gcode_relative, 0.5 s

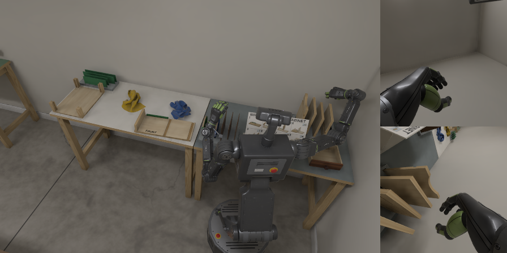R 495 -594 367, 63 -31 -71, 44 90 1, 32, tips 15 24 124, 24 70 125, 6 70 125, -10 40 66, -22 39 60. L 398 171 375, 68 -69 25, 19 -17 -97, 28, tips 15 -25 124, 22 -69 125, 4 -69 125, -13 -69 122, -28 -71 110. Base. Camera -920 456 1528, 70 -2 -71, -2 -100 1

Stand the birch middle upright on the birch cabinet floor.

T1 G91 G1 X0.1 Y0.8 Z0.3 A0.0 B0.0 C0.0 S31.2
T2 G91 G1 X0.1 Y0.8 Z-0.1 A0.0 B0.0 C0.0 S28.3
M100 (base) -2.0 -10.8 -0.4
